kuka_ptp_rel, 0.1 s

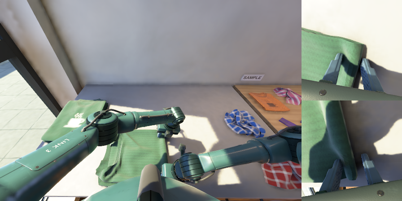R joints 60 39 -110 126 -143 65 101, 272 -77 822, 14 21 -97, 0 -98 -22, 39. L joints 65 -12 -98 50 60 -82 -110, 474 -69 820, 13 21 -97, 1 -98 -21, 36. Torso joints 468. Base. Head 0 41. Camera 113 0 1404, 75 0 -66, 0 -100 0

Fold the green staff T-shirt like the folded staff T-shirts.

R: PTP_REL {A1 -0.09, A2 -0.07, A3 -0.01, A4 -0.11, A5 -0.08, A6 -0.04, A7 0.01}
R: GRIP(38.5)
L: PTP_REL {A1 -0.04, A2 -0.10, A3 0.00, A4 -0.27, A5 0.00, A6 0.09, A7 -0.14}
